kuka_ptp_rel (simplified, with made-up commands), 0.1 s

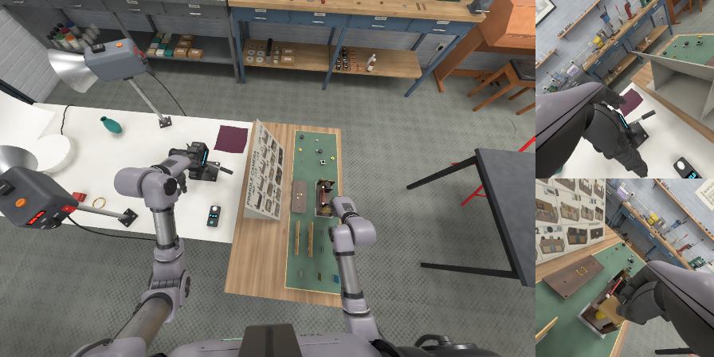R joints -23 5 117 0 -54 4, 362 -297 154, 6 -3 -100, 100 -2 6, 0, tips 15 39 124, 21 55 125, 5 52 126, -12 43 56, -28 40 51. L joints 8 10 122 21 -94 -10, 480 270 319, 0 0 -100, -94 34 0, 96, tips 15 12 123, 26 -105 124, 5 -106 125, -16 -106 122, -40 -102 103. Torso joints 732. Base. Head -3 69. Camera 216 -3 939, 36 -2 -93, -5 -100 0

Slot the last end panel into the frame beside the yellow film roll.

R: PTP_REL {A1 0.03, A2 0.01, A3 -0.53, A4 0.00, A5 0.50, A6 0.00}
R: GRIP(0.1)
